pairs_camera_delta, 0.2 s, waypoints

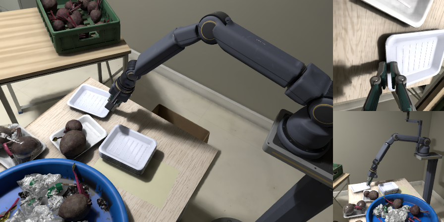R -206 -21 1049, -46 47 75, -83 -54 -16, 8. Camera 837, 12 -64 -76

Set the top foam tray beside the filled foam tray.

position x=+0 y=+1 z=+1 rotation rx=-0.1 ry=+0.4 rz=-0.3 grip=+11
